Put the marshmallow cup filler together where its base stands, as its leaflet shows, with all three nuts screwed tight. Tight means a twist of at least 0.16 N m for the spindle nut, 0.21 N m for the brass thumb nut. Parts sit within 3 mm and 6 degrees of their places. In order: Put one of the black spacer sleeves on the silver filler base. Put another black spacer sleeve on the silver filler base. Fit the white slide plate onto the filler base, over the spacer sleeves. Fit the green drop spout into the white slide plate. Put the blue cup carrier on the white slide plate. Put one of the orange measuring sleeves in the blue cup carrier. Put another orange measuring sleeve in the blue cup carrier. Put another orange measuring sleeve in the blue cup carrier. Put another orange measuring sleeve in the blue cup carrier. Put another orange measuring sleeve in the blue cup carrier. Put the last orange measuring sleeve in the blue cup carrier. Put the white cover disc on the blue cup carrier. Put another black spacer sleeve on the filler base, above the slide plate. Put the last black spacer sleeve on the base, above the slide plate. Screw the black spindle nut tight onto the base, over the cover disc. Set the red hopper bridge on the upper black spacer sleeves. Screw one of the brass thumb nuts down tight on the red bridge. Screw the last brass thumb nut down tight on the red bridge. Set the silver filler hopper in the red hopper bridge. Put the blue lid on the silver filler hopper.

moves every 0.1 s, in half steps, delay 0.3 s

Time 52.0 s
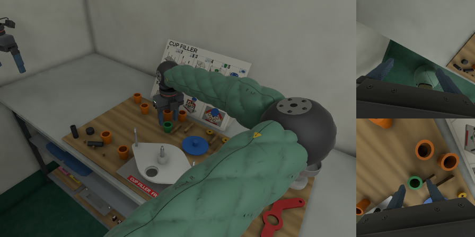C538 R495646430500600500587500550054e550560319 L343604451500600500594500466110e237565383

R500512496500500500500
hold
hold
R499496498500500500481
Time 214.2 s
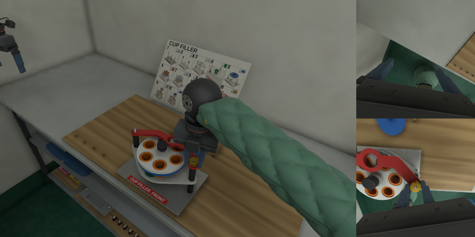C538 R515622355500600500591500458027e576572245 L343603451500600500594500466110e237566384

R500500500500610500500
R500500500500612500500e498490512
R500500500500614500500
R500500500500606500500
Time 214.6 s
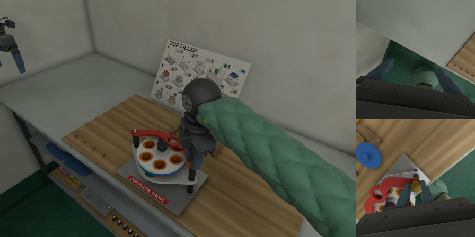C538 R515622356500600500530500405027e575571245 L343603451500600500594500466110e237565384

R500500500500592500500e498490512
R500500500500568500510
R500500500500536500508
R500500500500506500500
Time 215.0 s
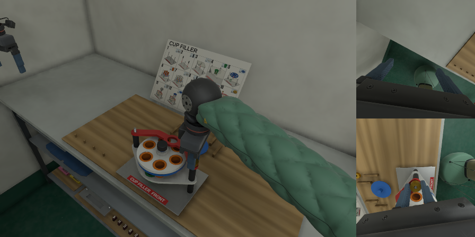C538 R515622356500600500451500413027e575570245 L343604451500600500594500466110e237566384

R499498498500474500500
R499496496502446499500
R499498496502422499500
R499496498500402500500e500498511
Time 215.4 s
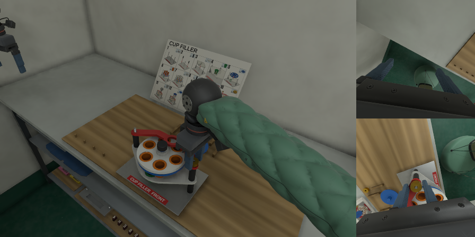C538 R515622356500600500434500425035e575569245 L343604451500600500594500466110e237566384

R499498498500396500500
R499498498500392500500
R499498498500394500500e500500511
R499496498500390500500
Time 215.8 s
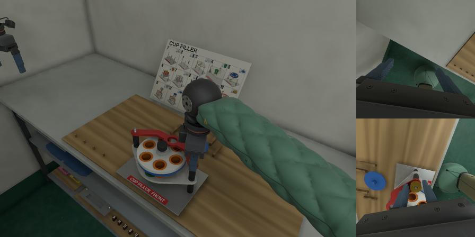C538 R515622356500600500494500400035e575570245 L343603450500600500594500466110e237566383

R499496498502392499500
R499498498502394499500e500502511
R499498498500392500500
R499498498500394500500
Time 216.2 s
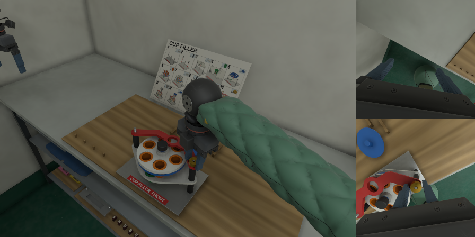C538 R515622356500600500560500420035e575571245 L343603451500600500594500466110e237566384

R499498498500392500500e500502511
R499496498500394500500
R499496498500394500500
R499498498500392500500e500498511
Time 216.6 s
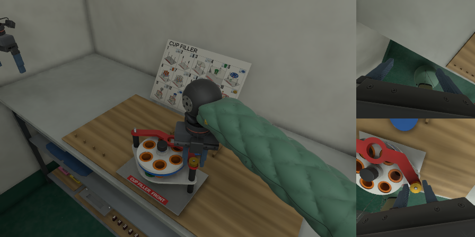C538 R515622356500600500600500499035e576572245 L343604451500600500594500466110e237565383

R499498498500394500500
R499496498500396500500
R499498496500392500500e500502511
R499498498500392500500
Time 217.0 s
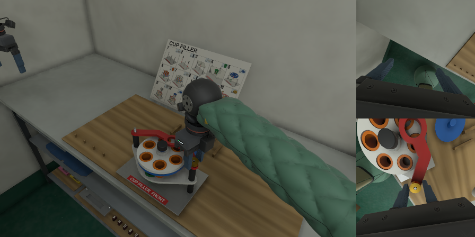C538 R515622356500600500576500565035e576573245 L343603451500600500594500466110e237566383

R499496498500392500500
R499498498500392500500e500500511
R499498498500390500500
R499498498500392500500
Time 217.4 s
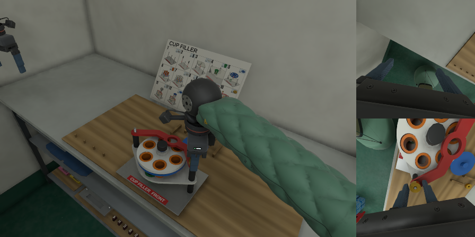C538 R515622356500600500506500600035e576573245 L343603451500600500594500466110e237566384

R499498498500394500500e500500511
R499498498500410500500
R499496498500430500484
R499498498500462500500
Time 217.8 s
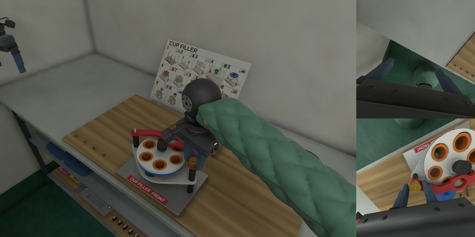C538 R515622356500600500431500573035e576574245 L343603451500600500594500466110e237566384

hold
hold
hold
hold
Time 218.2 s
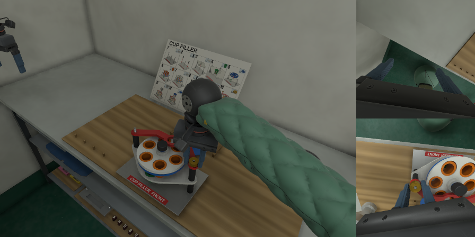C538 R515622356500600500404500529029e576575246 L343603451500600500594500466110e237566383

R499498498500526500500
R499498498500556500490
R499498498500582500500e499492509
R499498498500598500500
R499498498500606500500
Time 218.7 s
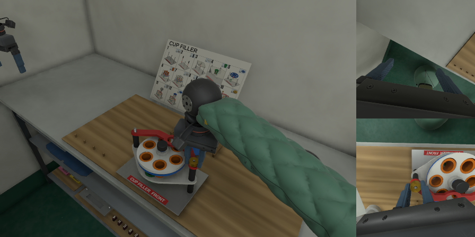C538 R515622356500600500407500536025e576575246 L343603451500600500594500466110e237566383

R497498499500606500500e499492509
R497498499500608500500
R497498499500610500500
R497498499500608500500
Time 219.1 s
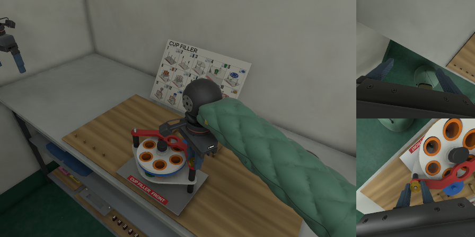C538 R515622356500600500460500592025e576574245 L343603451500600500594500466110e237566384

R497498499500608500500e499492509
R498498501502606499500
R498498501502606499500
R498498501502608499500e499494509
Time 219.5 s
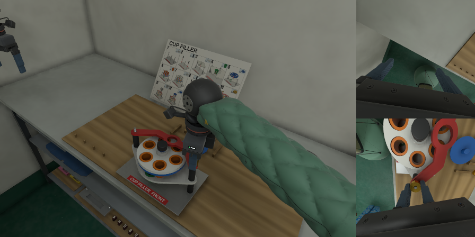C538 R515622355500600499541501591025e576574245 L343603451500600500594500466110e237566384

R499498503502610499500
R499498503502596499500
R499498503502568499500e499494509
R499498503501544497500
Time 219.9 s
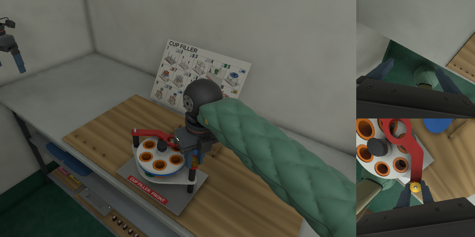C538 R515622355499600499594501535025e576573245 L343603451500600500594500466110e237566384

R501498502501538497500
R501498502502534499500
R501498502502534499500
R501498502502542499500
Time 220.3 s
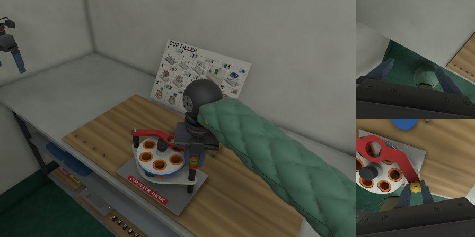C538 R515622355499600499599501487025e576572245 L343603450500600500594500466110e237565384

R501498502502568499500e497490510
R501498502501594497500
R501498502501606497500
R501498502501608497500e500494511
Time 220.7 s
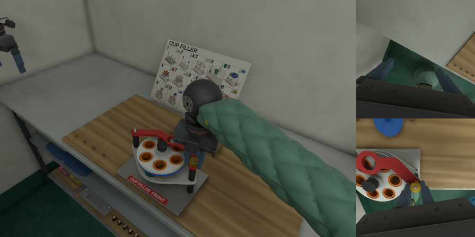C538 R515623355499600500590501456025e576572245 L343603451500600500594500466110e237565384

R501498502501608497500
R503498501501608497500e498490512
R500498500502610499500
R500498500502606499500
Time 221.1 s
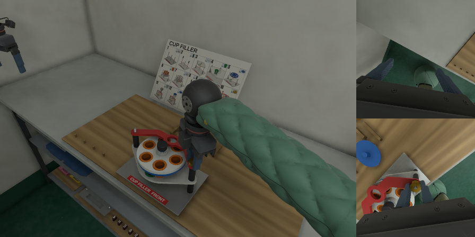C538 R515623356500600500533500406025e575571245 L343603451500600500594500466110e237566384

R500498500503594501500e498492507
R500498500503576501510
R500498500502546499509
hold
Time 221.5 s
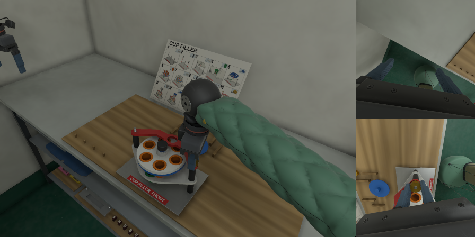C538 R515623356501600499455500411025e575570245 L343604451500600500594500466110e237566384

R499498498502496499500
R499496498500484500500
R499496498500480500500
R499498498500478500500
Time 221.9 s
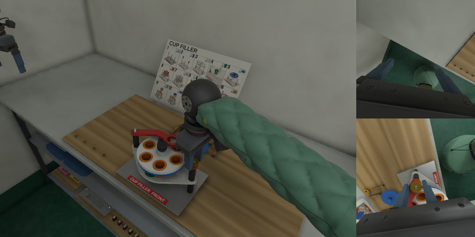C538 R515623356500600500433500426034e575569245 L343604451500600500594500466110e237566384

R499498498500478500500
R499496498500478500500
R499496498500454500500
R499498498500420500500e501498508
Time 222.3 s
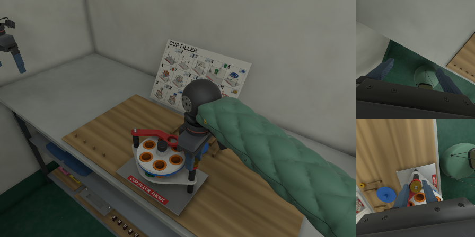C538 R515623356500600500445500417034e575570245 L343603451500600500594500466110e237566384

R499498498500400500500
R499498498500394500500
R499498498500394500500e501502508
R499496498502394499500
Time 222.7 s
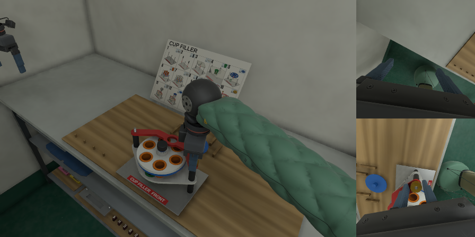C538 R515623356500600500487500401034e575570245 L343603451500600500594500466110e237566384

R499496498502392499500e499500509
R499498496500394500500
R499498498500396500500
R499498498500392500500e500502511
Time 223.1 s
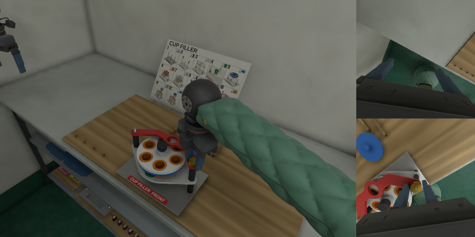C538 R515623356500600501563500422034e575571245 L343604451500600500594500466110e237566384

R499498498500394500500
R499496498500394500500
R499498498500394500500e500500511
R499498498500392500500
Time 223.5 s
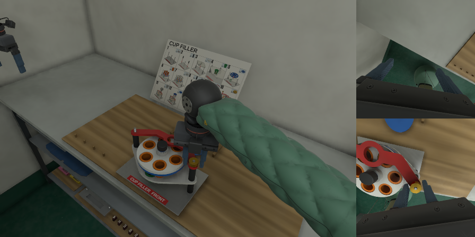C538 R515623356500600501600500492034e576572245 L343604451500600500594500466110e237566383

R499496496500394500500
R499498496500394500500e500502511
R499498498500392500500
R499496498500394500500
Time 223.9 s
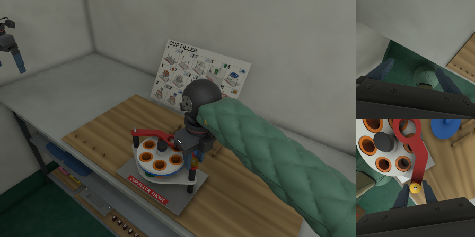C538 R515623356500600500575500566034e576573245 L343603451500600500594500466110e237566384

R499498498500392500500e499498513
R499498498500396500500
R499496498500392500500
R499498498500394500500e500500511
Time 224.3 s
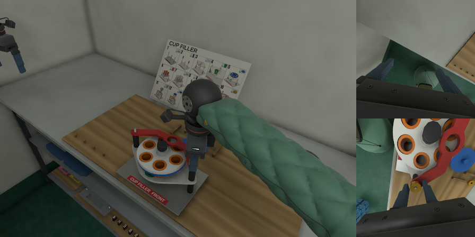C538 R515623356500600500513500599034e576574245 L343603451500600500594500466110e237566383

R499498498500394500500
R499496498500394500500
R499498498500392500500e500500511
R499498498500404500500
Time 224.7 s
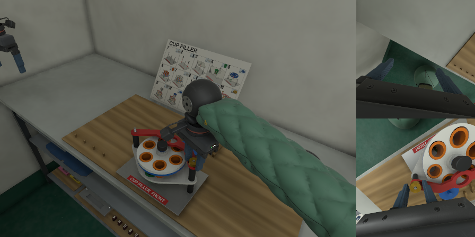C538 R515623356500600500431500572034e576574245 L343604451500600500594500466110e237566383

R499496498500424500500
R499498498500450500485
hold
hold
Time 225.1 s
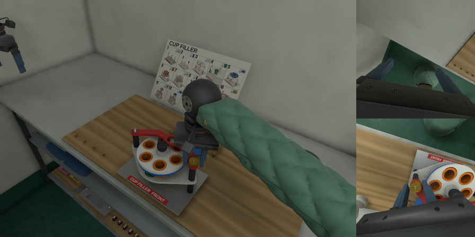C538 R515623356500600500400500505034e576575245 L343603451500600500594500466110e237566384

hold
hold
hold
R499496498499528498490
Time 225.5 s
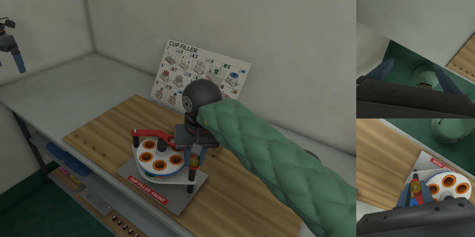C538 R515623356500600500401500490026e576575245 L343603451500600500594500466110e237566384

R499496498499558498500
R499496498501582497500e499490509
R499496498502598499500
R499496498500606500500
R499496498499608498500e500494511
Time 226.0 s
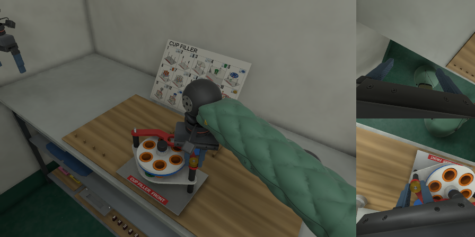C538 R515623356500600499401500510025e576575246 L343603451500600500594500466110e237566384

R499496498499608498500
R499496498500608500500
R499496498500606500500e499494509
R497496499500610500500
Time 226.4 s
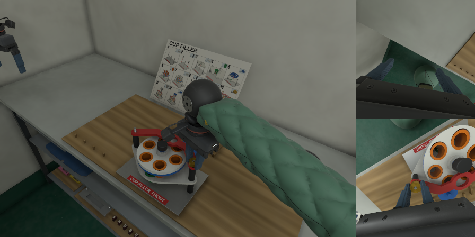C538 R515623356500600499444500583025e576574245 L343603451500600500594500466110e237566383

R498496501502610499500e499492509
R498496501502608499500
R498496501502606499500
R498498501502606499500e498492507
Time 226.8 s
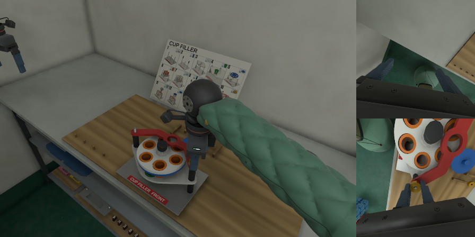C538 R515623356499600499522501598025e576574245 L343603450500600500594500466110e237565383

R498498501502608499500
R498498501502606499500
R500498500501608497500e499494509
R500498500501606497500
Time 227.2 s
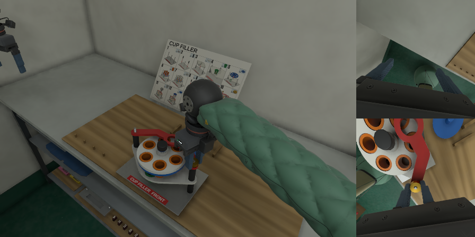C538 R515623355499600499585501552026e576573245 L343604450500600500594500466110e237566384

R501498502501608497500
R501498502501608497500e500494511
R501498502501608497500
R500498500501608497500e498490512
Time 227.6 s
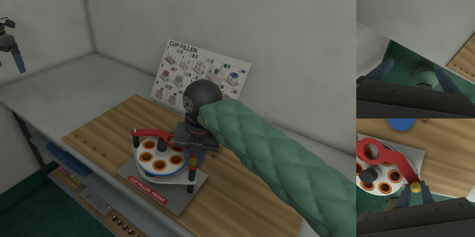C538 R515623355499600500597501475025e576572245 L343603451500600500594500466110e237566384

R500498500501608497500
R500498500500606500500e498492512
R500498500500608500500
R500498500500606500500
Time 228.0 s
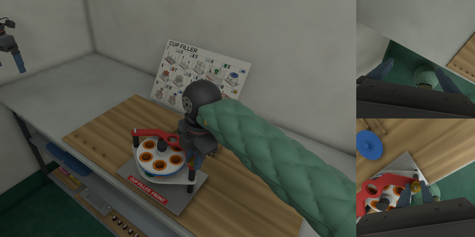C538 R515623356500600500548500412025e575571245 L343604451500600500594500466110e237566384

R500498500500606500500e498490512
R500498500500590500500
R502498499500572500510
R502498499500542500500
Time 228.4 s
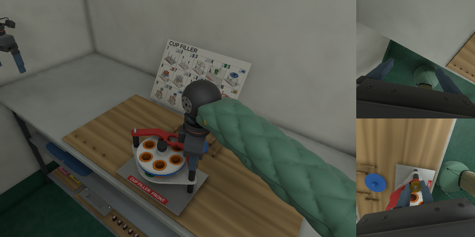C538 R515623356500600500469500405025e575571245 L343603451500600500594500466110e237566384

R502498499500512500500
R499496498500478500500
R499496496500452500500
R497496497500424500500e500496511
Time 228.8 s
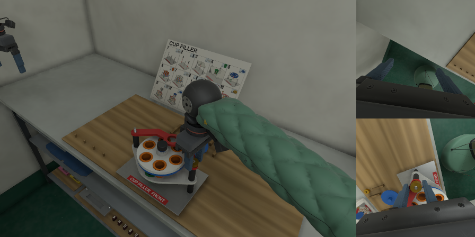C538 R515623356500600500431500427035e575570245 L343604451500600500594500466110e237566384

R497498499500404500500
R499498498502396499500
R499498498502392499500e499502509
R499498498500392500500
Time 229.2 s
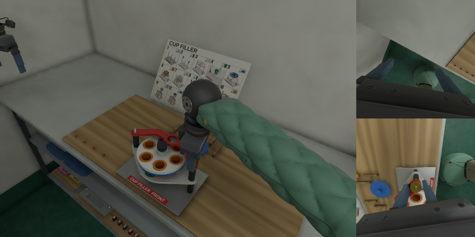C538 R515623356500600500468500405035e575570245 L343603451500600500594500466110e237566383

R499496498500396500500
R499498498500396500500e500500511
R499498498500392500500
R499498498500394500500
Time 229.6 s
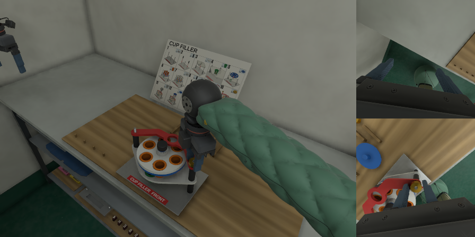C538 R515623356500600500547500411035e575571245 L343603451500600500594500466110e237566383

R499498498502392499500e500504511
R499496498502396499500
R499496498500392500500e500498511
R501498497500394500500
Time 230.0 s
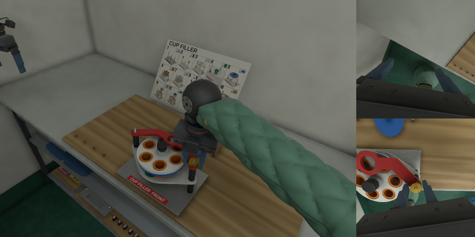C538 R515623356500600500593500464035e576572245 L343603451500600500594500466110e237566384

R499498498500392500500
R499498496500394500500e500500511
R499498498500396500500
R499496498500394500500
